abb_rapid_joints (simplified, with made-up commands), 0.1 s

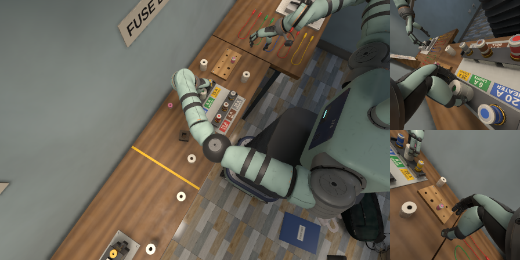R joints 43 95 -43 134 76 -63 73, 426 -299 151, 0 0 -100, 99 16 0, 47, tips 12 10 105, 18 69 106, 3 69 106. L joints 80 23 -65 51 138 -88 -52, 544 1 72, 0 0 -100, 39 92 0, 32, tips 13 -16 105, 19 -62 106, 3 -61 106. Torso joints 251. Base. Camera 370 397 860, 14 -27 -95, -86 -51 2
T_ROB_R: MoveAbsJ [42.9,95.5,-42.7,133.8,76.3,-63.3,73.2], v10, fine, tool0;
T_ROB_R: g_MoveTo 46.8;
T_ROB_R: Set_thumb [12.2,9.8,104.7];
T_ROB_R: Set_index [17.9,69.0,105.8];
T_ROB_R: Set_middle [3.1,69.3,105.6];
T_ROB_L: MoveAbsJ [79.6,23.3,-65.5,50.7,137.8,-88.4,-52.3], v10, fine, tool0;
T_ROB_L: g_MoveTo 32.5;
T_ROB_L: Set_thumb [13.4,-16.3,104.5];
T_ROB_L: Set_index [18.9,-61.8,105.8];
T_ROB_L: Set_middle [3.0,-60.9,105.8];
Set_torso [250.6];
Set_base [0.0,0.0,0.0];

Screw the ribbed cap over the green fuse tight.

T_ROB_R: g_MoveTo 47.0;
T_ROB_R: Set_thumb [12.2,9.5,104.7];
T_ROB_R: Set_index [17.9,69.2,105.8];
T_ROB_R: Set_middle [3.2,69.3,105.6];
T_ROB_L: MoveAbsJ [77.8,28.8,-67.1,61.8,129.7,-75.1,-40.4], v500, fine, tool0;
T_ROB_L: g_MoveTo 36.9;
T_ROB_L: Set_thumb [13.4,-13.3,104.5];
T_ROB_L: Set_index [18.9,-64.8,105.8];
T_ROB_L: Set_middle [3.0,-63.9,105.8];
